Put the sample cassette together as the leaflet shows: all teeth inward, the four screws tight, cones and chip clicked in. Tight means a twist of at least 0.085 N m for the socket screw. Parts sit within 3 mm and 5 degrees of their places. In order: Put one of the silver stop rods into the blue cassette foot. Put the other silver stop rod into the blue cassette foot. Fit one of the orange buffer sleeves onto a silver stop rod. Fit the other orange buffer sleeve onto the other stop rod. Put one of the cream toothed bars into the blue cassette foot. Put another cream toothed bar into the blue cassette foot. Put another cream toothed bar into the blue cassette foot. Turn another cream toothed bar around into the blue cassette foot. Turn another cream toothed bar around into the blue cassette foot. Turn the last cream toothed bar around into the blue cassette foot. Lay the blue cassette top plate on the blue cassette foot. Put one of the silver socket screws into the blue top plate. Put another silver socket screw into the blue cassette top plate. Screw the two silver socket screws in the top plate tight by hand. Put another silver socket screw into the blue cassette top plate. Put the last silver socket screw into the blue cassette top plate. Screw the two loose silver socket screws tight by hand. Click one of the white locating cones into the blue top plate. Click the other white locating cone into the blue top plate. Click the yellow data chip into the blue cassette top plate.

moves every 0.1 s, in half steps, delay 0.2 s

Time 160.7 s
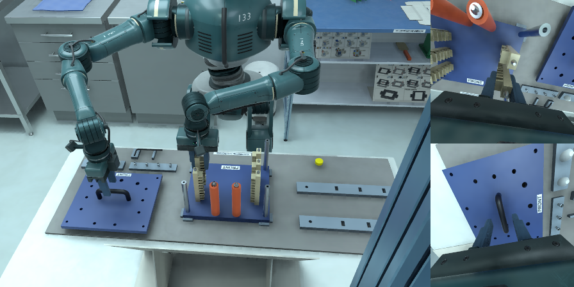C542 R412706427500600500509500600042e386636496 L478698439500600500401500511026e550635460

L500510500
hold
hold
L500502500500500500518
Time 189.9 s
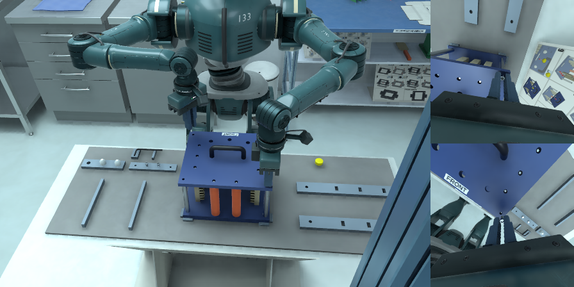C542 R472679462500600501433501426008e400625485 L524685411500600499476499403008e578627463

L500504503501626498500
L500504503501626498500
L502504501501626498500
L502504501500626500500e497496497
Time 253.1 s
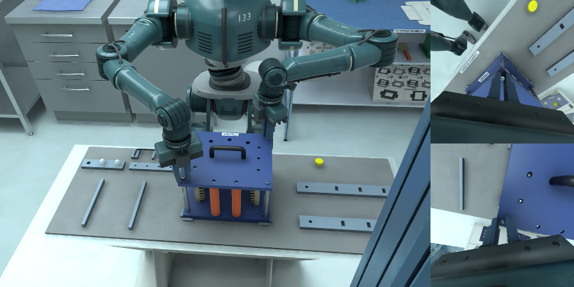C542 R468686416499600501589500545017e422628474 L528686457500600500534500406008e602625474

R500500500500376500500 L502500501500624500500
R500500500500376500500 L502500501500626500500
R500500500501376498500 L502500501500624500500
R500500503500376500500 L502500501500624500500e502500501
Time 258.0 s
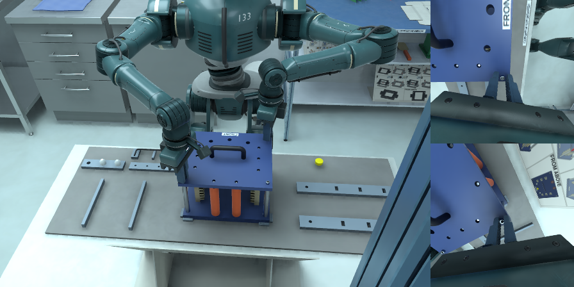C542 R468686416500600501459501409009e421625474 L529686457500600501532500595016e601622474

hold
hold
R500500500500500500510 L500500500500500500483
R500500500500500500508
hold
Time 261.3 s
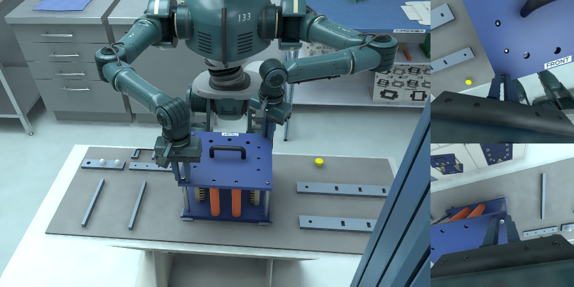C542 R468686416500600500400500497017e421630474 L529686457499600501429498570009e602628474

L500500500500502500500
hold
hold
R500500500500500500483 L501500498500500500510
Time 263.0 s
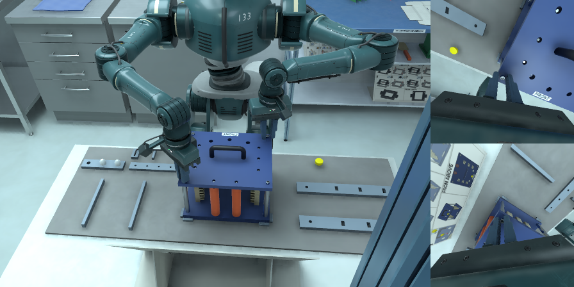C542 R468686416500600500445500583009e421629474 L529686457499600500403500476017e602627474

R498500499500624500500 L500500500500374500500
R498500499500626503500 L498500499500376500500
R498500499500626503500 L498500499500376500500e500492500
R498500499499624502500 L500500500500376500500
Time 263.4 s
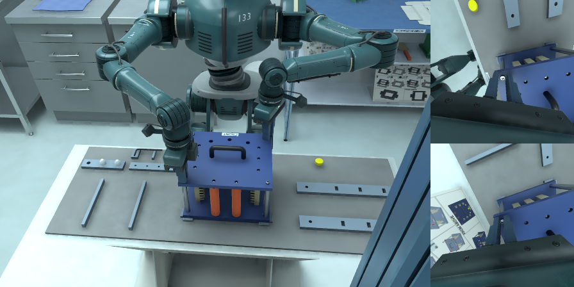C542 R468686416500600501531499595009e421629474 L529686457500600500458500409017e602626474

R498500499500624500500 L500500500500374500500
R497500500500624500500 L498500499500374500500
R497500500500624500500e500488500 L498500499500376500500e500492500
R499500502502626501500 L500500500500376500500
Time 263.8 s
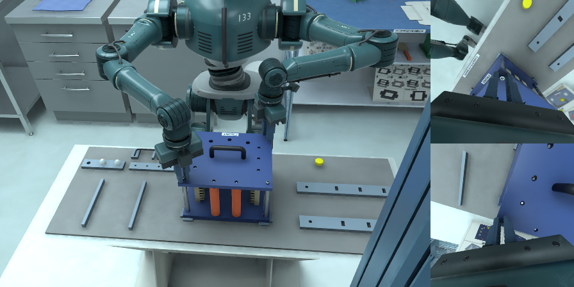C542 R468686416500600501594500535009e422629474 L529686457500600500545500411017e602625474

R499500502502626501500 L500500500498376499500
R499500502502624501500 L500500500500376500500
R499500502500624503500 L498500499500376500500e496492499
R499500502502624501500 L500500500500374500500
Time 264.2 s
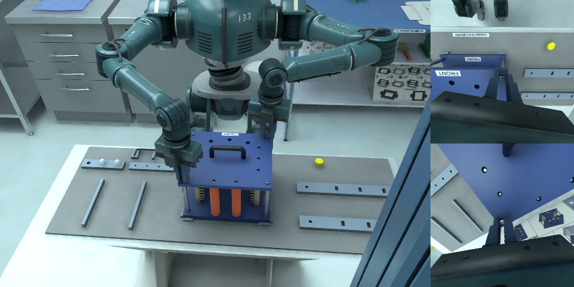C542 R468686416500600501585500448009e421627474 L529686457500600500598500479017e601624474

R500500500502624501500 L500500500500374500500
R500500500500626500500 L500500500500376500500e497492500
R500500500500618500500 L500498500500384500500
R500500500500574500500 L500498500500424500500
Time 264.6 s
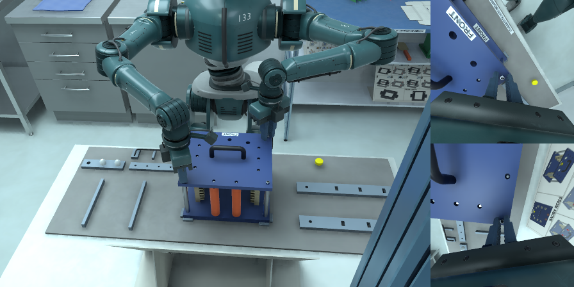C542 R468686416500600501513501401009e421626474 L528686457500600500577500564017e601623474

R500500500500528500500
hold
hold
R500500500500500500510 L500500500500500500483
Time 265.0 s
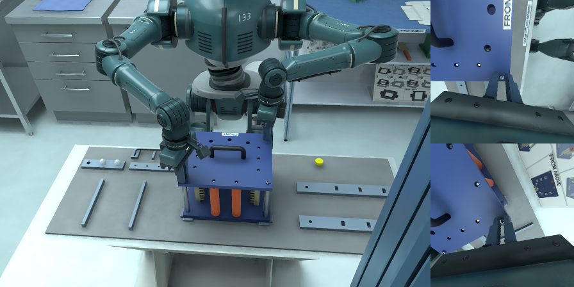C542 R468686416500600500459500409009e421625474 L529686457500600501531499595017e601622474

R500500500500500500508
hold
hold
R500500500500492500500 L500500500500508500500
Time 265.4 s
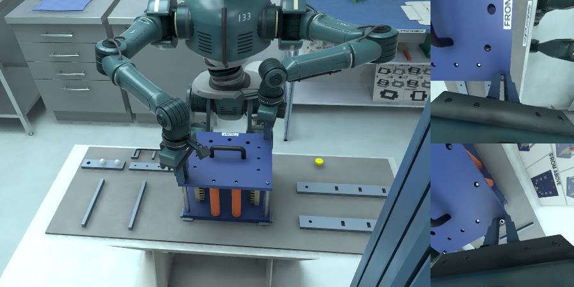C542 R468686416500600500458500409017e421625474 L529686457500600501531499595009e601622474

R500500500500450500500 L500500500500550500500
R500500500500404500500 L500502500500596500500
R500500500500382500500 L500500500500620500500e500502500
R500500500500376500500 L500500500500624500500
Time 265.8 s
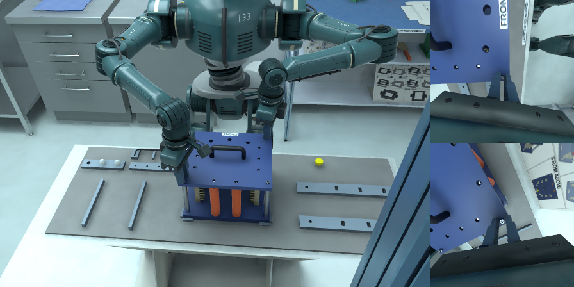C542 R468686416500600500471500404017e421625474 L529686457500600501544499590009e601622474

R500500500500374500500 L500500500500624500500
R500500500500376500500 L500502500500624500500
R500500500500376500500 L499502502500624500500e498504499
R500500500500376500500 L499502502500624500500
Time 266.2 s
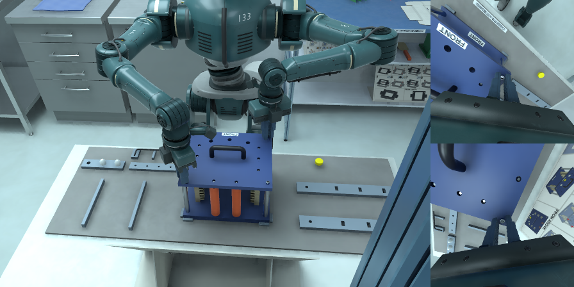C542 R468686416500600501555501417017e421627474 L529686457500600500597500523009e601623474

R501500498498374499500 L499502502500626500500
R500500500498374499500 L499500502500626500500
R500500500500376500500 L499502502500626500500e500502500
R500500500500376500500 L500502503500624500500
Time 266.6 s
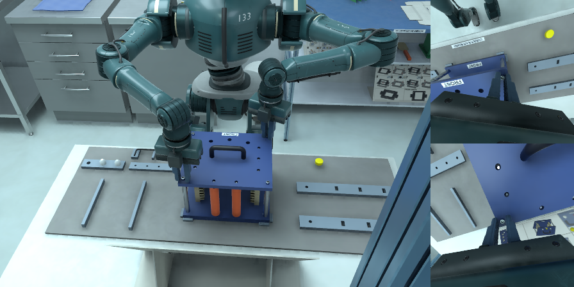C542 R468686416500600501600500491017e422628474 L528686457500600500579500439009e601625474

R500500500500376500500 L502502501500624500500
R500500500500376500500 L502500501500624500500
R500500500500376500500 L502500501500626500500e502502501
R500500500500374500500 L502500501501626498500
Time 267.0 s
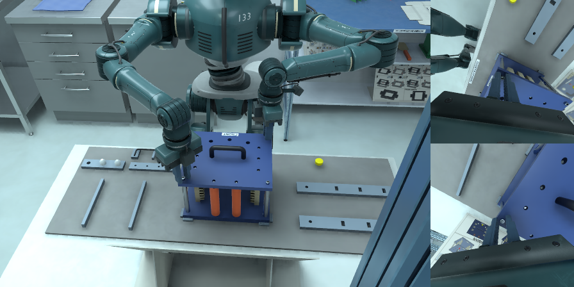C542 R468686416500600500569500572017e421629474 L528686457499600499501499400009e602625474

R500500500500374500500 L502500501501624498500
R502500501501376498500 L502500501501624498500
R502500501501376498500 L502500501500624500500e502498501
R500498500500376500500 L502502501500626500500
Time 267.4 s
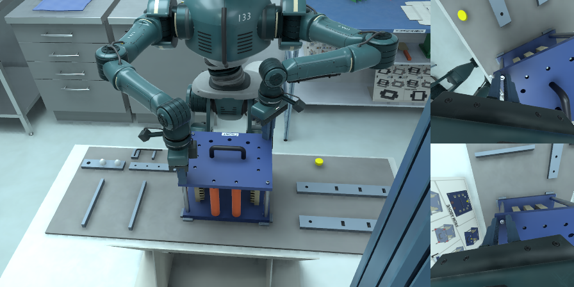C542 R468686416499600500486500599017e421629474 L528686457499600500422499437009e602626474

R499498502498376499500 L503502500500626500500
R500500500500376500500 L501502498501626498500
R500502500500374500500 L501500498500624500500
R500500500500382500500 L501500498500616500500e500498500
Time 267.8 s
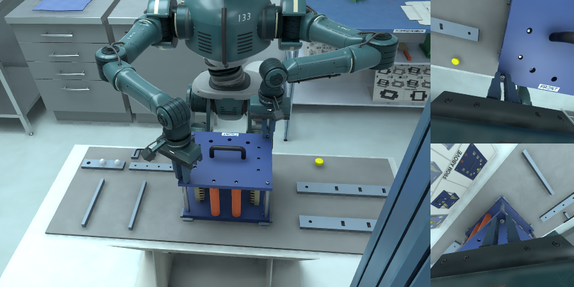C542 R468686416500600500414500551017e421630474 L528686457499600501402499522009e602627474

R500500500500426500500 L501500498500576500500
R500500500500472500500 L501500498498530499500
hold
R500500500500500500500
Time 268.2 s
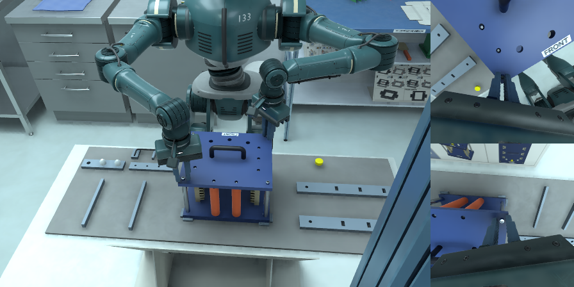C542 R468686416500600500403500477017e421631474 L529686457499600501444498583009e602627474

hold
hold
R500500500500500500483 L500500500500500500517
hold
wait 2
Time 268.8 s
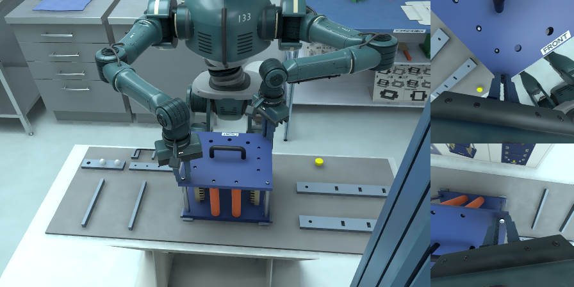C542 R468686416500600500403500475012e421631474 L529686457499600501446499584008e602627474

hold
hold
R500500500500526500500 L500494500
R500500500500574500500e500492500 L500482500
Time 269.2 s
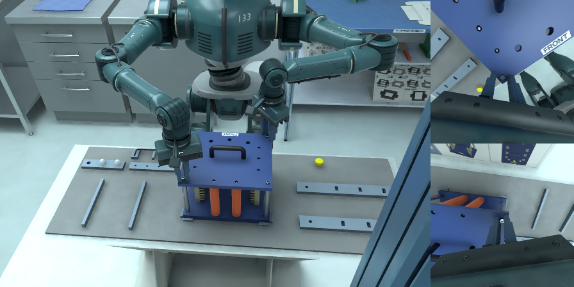C542 R468686416500600500403500475009e421631474 L529686457499600501446499584025e602627474

R501500498500610500500 L511472499500498500500
R500500497500624500500 L530470499500492500500
R498500499500626500500 L557476501500480500500
R498500499500624500500 L584486501500464500500
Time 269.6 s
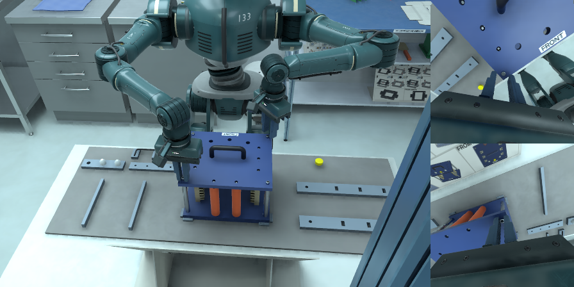C542 R468686416500600500405500531009e421630474 L530682457500600501445499584025e603626475

R498500499502624501500 L606494499500452500500
R498500499502626501500 L621496501500448500500
R498500499500626503500 L625496502501448498500
R498500499499624502500 L625496502501448498500
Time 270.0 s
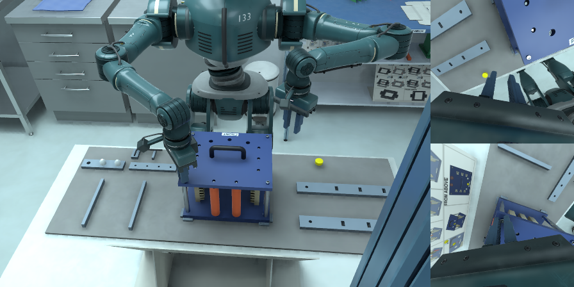C542 R468686416500600501465499594009e421629474 L549679457499600500425499566025e615626486

R498500499499624502500 L621498501501450498500
R498500499500624500500 L615498501498452499500
R497500500500624500500 L599496501498458499500
R497500500500626500500e501490498 L581496501501466498500
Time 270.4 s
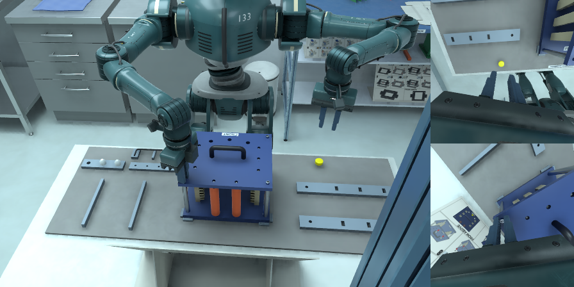C542 R468686416500600500551500586009e421629474 L574678457499600501406499534025e629630506

R497500500502626501500 L557498501501476498500
R499500502502624501500 L536500502501486498500
R499500502502624501500 L518500500500492500500
R499500502502624501500
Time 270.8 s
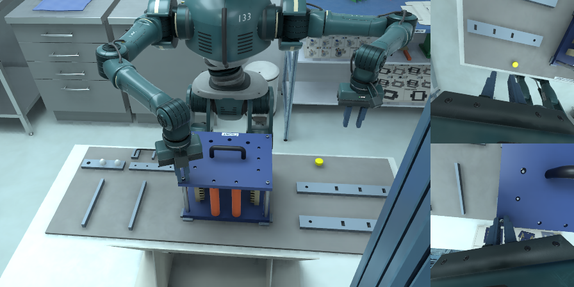C542 R468686416500600501599500513009e421628474 L590678457499600500401499512025e633632518

R499500502502624501500 L500498500498500499500
R499500502500624500500
R499500502500626500500
R500500500502626501500 L500500500
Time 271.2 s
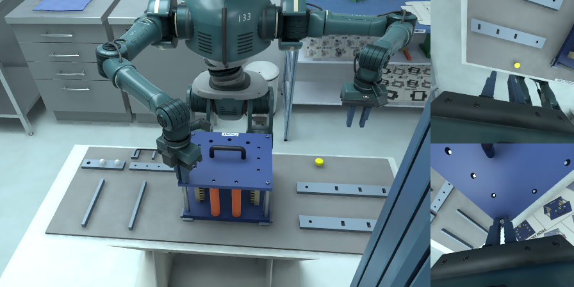C542 R468686416500600501572501431009e422627474 L591678457500600500401500510025e633632519

R500500500502626501500
R502500501502626501500
R500500500500598500500
R500500500500550500500
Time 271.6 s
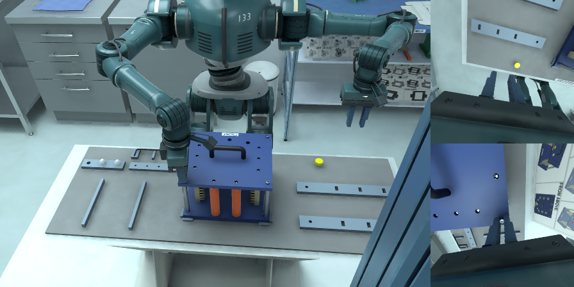C542 R468686416500600501490501400009e421626474 L591678457500600500401500510025e633632519

R500500500
hold
hold
R500500500500500500518
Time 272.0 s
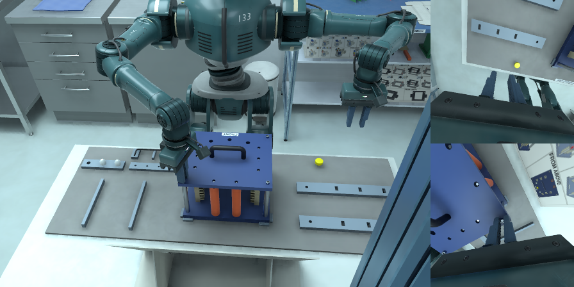C542 R468686416500600501458501409008e421626474 L591678457500600500401500510025e633632519

hold
hold
hold
hold
hold
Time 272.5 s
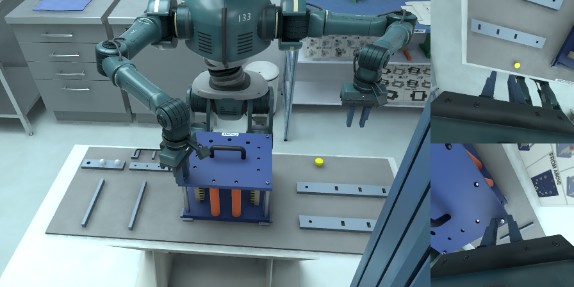C542 R468686416500600501458501409026e421626474 L591678457500600500401500510025e633632519

R500494500
R500482500
R492476506500498500512
R480480517500494500500
R463498531500476500500
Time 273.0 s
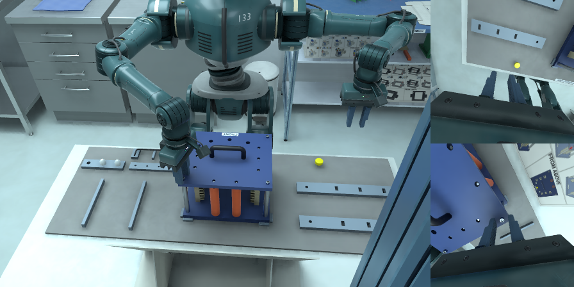C542 R468685416500600501458501409026e421625474 L591678457500600500401500510025e633632519

R447518544500448500500e429500531
R429534558500428500500e415504540
R417544569500420500500e403516554
R411548576500418500500e404520563
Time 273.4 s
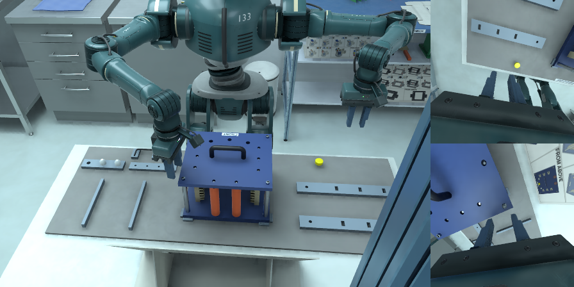C542 R461684422500600500476500403038e412624478 L591678457500600500401500510025e633632519

R407550578500416500500
R405550580500416500500
R405552580502416501500
R407550578502418501500
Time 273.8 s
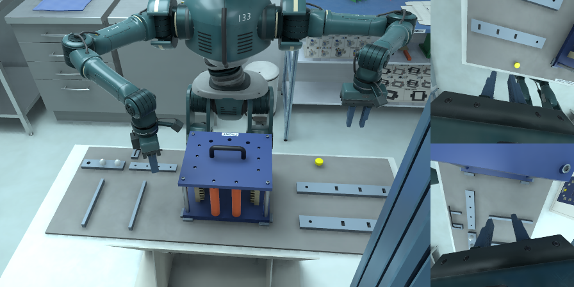C542 R443693437500600500534500406038e392627491 L591678457500600500401500510025e633632519

R408550576502420501500
R415546572502422501500
R427542564501424498500
R437538554501434498500
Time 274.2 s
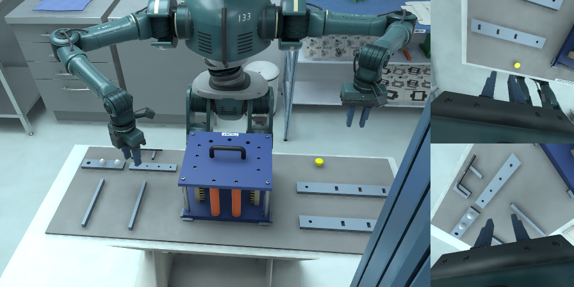C542 R423704454500600500581500441038e376632510 L591678457500600500401500510025e633632519

R447538544500450500500
R461542533502468501500
R477544517
R489538506500496500500
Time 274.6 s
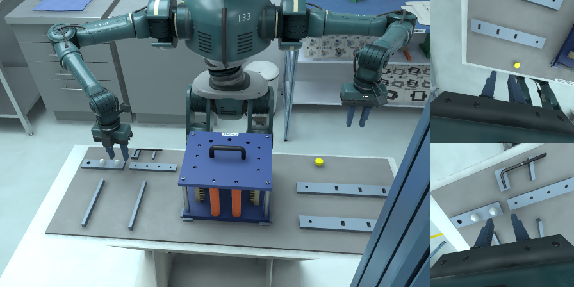C542 R409712465501600501599499484038e370635525 L591678457500600500401500510025e633632519

R496524502
R499512502
R500504500
hold
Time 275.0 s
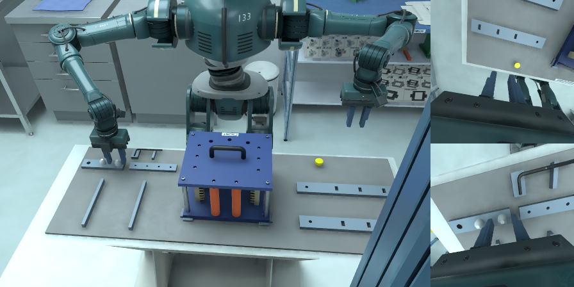C542 R406720468500600501600500491038e369637527 L591678457500600500401500510025e633632519

hold
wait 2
R501504498
R503508500499500502462e502494491
Re501494496
